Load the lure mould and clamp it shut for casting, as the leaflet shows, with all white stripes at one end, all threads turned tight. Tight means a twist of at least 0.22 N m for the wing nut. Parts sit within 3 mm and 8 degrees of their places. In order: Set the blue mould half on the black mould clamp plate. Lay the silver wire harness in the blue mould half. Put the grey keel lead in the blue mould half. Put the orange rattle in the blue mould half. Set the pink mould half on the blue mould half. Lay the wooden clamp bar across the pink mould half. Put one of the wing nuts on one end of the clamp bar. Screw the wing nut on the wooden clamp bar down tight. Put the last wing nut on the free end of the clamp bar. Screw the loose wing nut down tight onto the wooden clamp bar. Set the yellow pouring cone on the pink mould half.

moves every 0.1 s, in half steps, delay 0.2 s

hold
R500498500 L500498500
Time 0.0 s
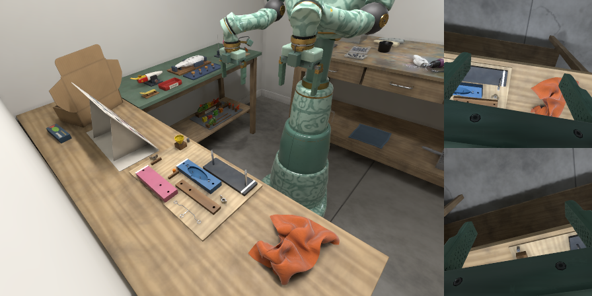C538 R502607507500600500567500426110e553551560 L553588435501600500566499425110e615547469

Re503508497 Le495508504
hold
R501502502e503514497 L501502502e495514506
R500500500 L501500502
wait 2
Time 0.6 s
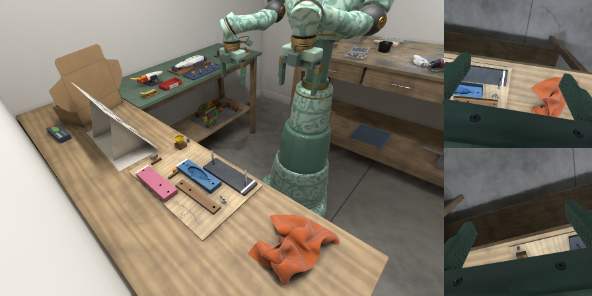C538 R502607507500600500567500426110e553552559 L553588435500600500566500425110e614548469

hold
hold
Re490500509
Re477502521
Re472502525
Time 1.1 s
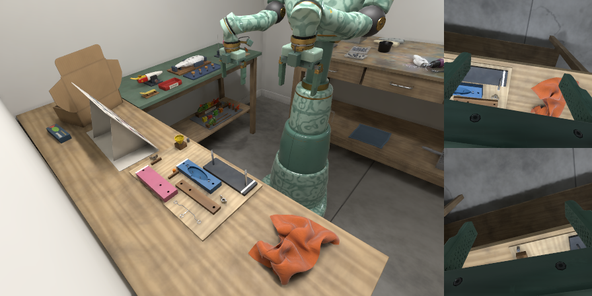C538 R502607507500600500567500426110e553553559 L553588435501600500566500425110e614549469

hold
hold
hold
hold
B501501501
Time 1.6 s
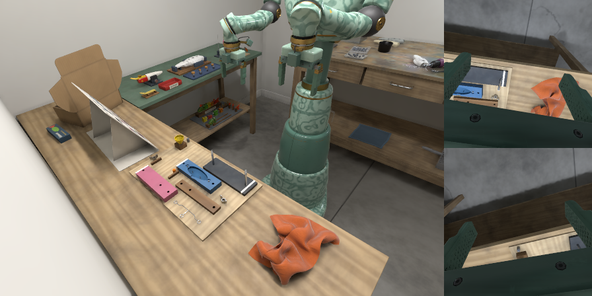C538 R502607507500600500567500426110e549553563 L553588435501600500566499425110e614549469

B504502503
B507503505
B510504507
B513506509
B517507511
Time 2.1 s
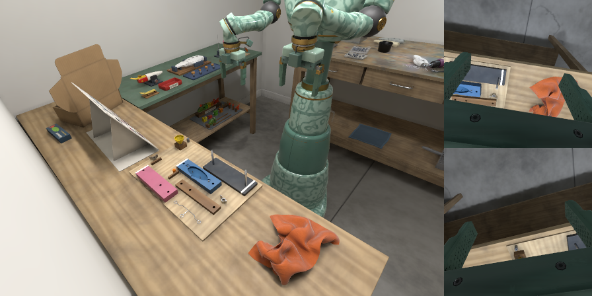C538 R502607504500600500567500426110e548553561 L553588433501600500567499426110e614549468

B519508513
B521510515
B523511517
R502498499 B526512518
B528512520
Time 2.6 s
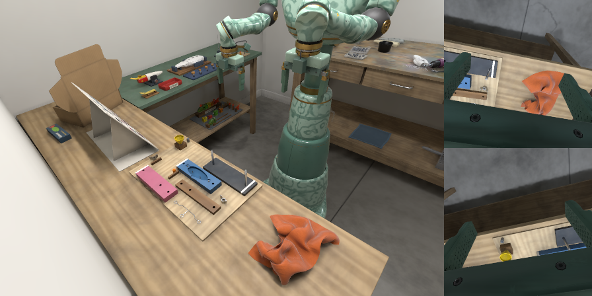C538 R499607490500600500571500429110e544553550 L554588421501600500570499429110e613549460

B529513521
B530514521
B532515522
B532515523
B532515523
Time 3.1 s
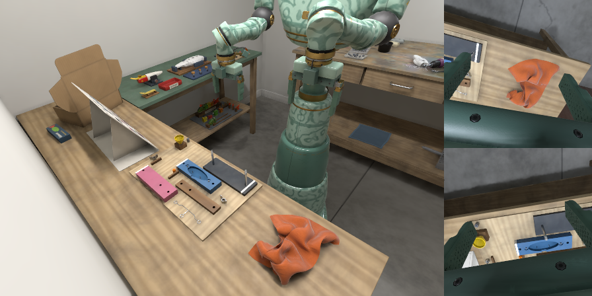C538 R496607467500600500576500435110e536553531 L556588402501600500576499434110e612549446

B532515523
B532514522
B532514522
B531514522
B530514521
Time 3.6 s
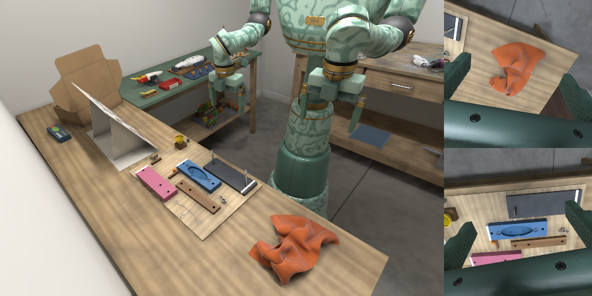C538 R495607441500600500581500441110e530553508 L560588382501600500581500441110e612549430

B528513520
B526512519
B524511517
B523510515
B520509514
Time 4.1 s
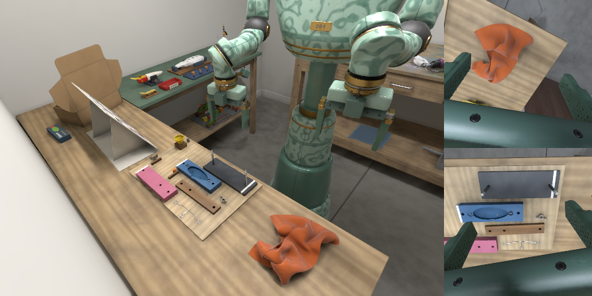C538 R496607418500600500585500447110e526553487 L565588363501600500585500447110e614549415

B517508513
B514506510
B512505508
B509504506
B505502504
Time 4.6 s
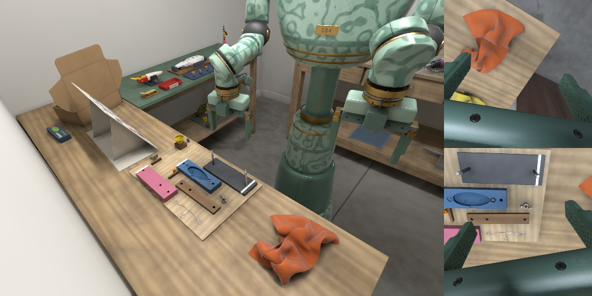C538 R497607404500600500587501451110e524553473 L568588352501600500587500451110e615549406

hold
hold
hold
L500484500494500502500
L499466496491500505500
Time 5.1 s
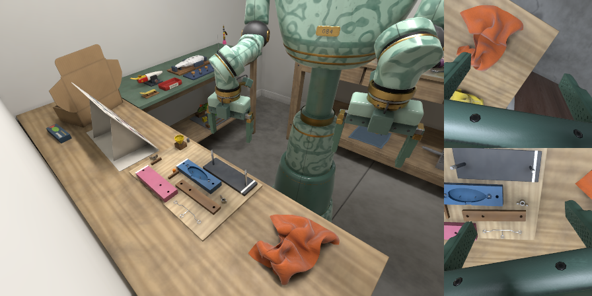C538 R498607402500600500588500452110e523553470 L569588351501600500588500452110e615549404

L498442494484500509500
L498420494477500513500
L497404497471500515500
L494396495469500516500e498502509
L496400493471500515500e498500499
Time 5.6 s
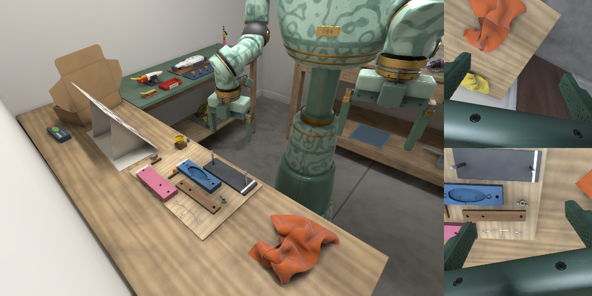C538 R498607401500600500588500452110e523553470 L569574350493599486588500452110e615550407

L496408493475500514500e494498495
L496430495480500510500e496496493
L497450497485500507500e500496492
L499474498
hold
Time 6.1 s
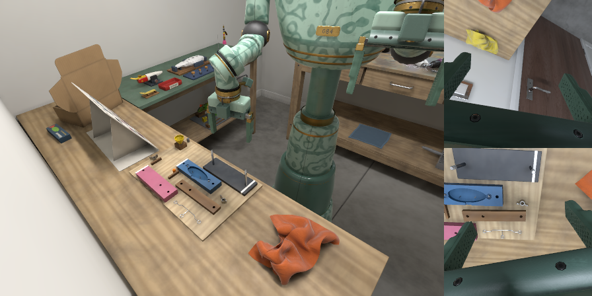C538 R498607401500600500588500452110e523553470 L568552348481592465588500452110e614550408

hold
hold
R499498498
R500492492498494501500
R498484480494484502500
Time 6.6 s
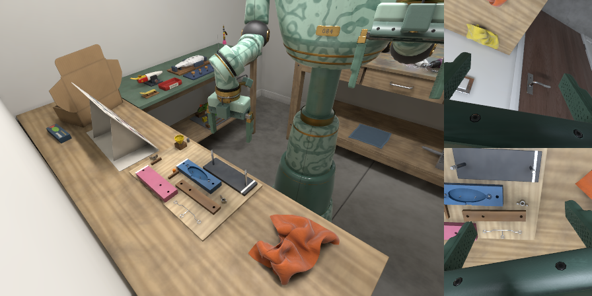C538 R498607401500600500588500452110e523553470 L567550348481591463588499452110e613549408

R493472464489474505500
R493458448485464507500
R493444435482452510500
R495434426481442512500e451488477
R499422421478430517500e442484474
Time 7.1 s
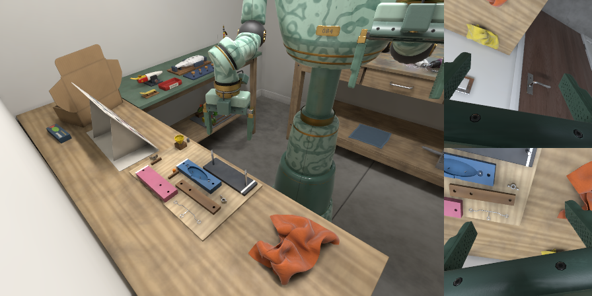C538 R496600393497600491596501472110e520552467 L567550348481591463588499452110e613549408

R505414419477422521500e439478470
R512408421478412525500e436472467
R518404428481406529500e431466466
R523404439483400534500e428458468
R529408452485394540500e424452471
